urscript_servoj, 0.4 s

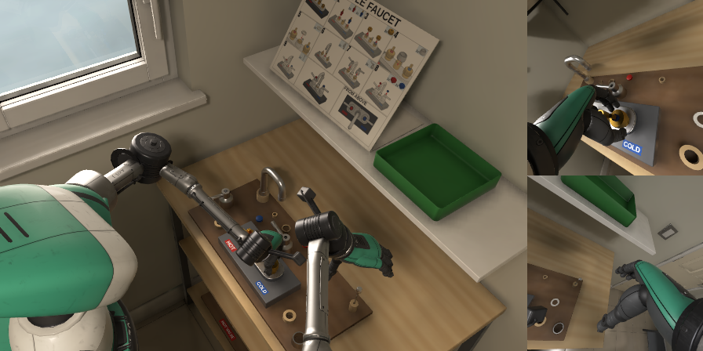R joints 101 17 -87 84 -117 82 -112, 570 27 327, 0 0 -100, 100 0 0, 96, tips 15 -12 123, 21 106 124, 4 106 125, -13 107 122, -28 104 102. L joints 72 52 -91 110 38 -94 119, 472 241 91, 1 -2 -100, -57 -82 1, 42, tips 15 -18 125, 24 -76 125, 6 -75 125, -10 -40 66, -21 -39 60. Torso joints 303. Base. Camera 195 -479 1237, 22 65 -73, 95 -31 2
servoj([1.7696, 0.2982, -1.5110, 1.4699, -2.0506, 1.4288, -1.9503]) # right
rq_move(0) # right
set_thumb([0.015, -0.012, 0.123]) # right
set_index([0.021, 0.106, 0.124]) # right
set_middle([0.004, 0.106, 0.125]) # right
set_ring([-0.013, 0.107, 0.122]) # right
set_little([-0.028, 0.104, 0.102]) # right
servoj([1.2552, 0.9017, -1.5954, 1.9261, 0.6558, -1.6412, 2.0810]) # left
rq_move(142) # left
set_thumb([0.015, -0.018, 0.125]) # left
set_index([0.024, -0.076, 0.125]) # left
set_middle([0.006, -0.075, 0.125]) # left
set_ring([-0.010, -0.040, 0.066]) # left
set_little([-0.021, -0.039, 0.060]) # left
set_torso([0.303])
set_base([0.000, 0.000, 0.0000])

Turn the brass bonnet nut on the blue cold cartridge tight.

servoj([1.7706, 0.2980, -1.5105, 1.4713, -2.0501, 1.4303, -1.9491]) # right
servoj([1.1850, 0.6592, -1.4329, 1.5893, 0.8973, -1.9998, 2.6063]) # left
rq_move(144) # left
set_ring([-0.010, -0.041, 0.066]) # left
set_base([0.000, 0.000, -0.0001])
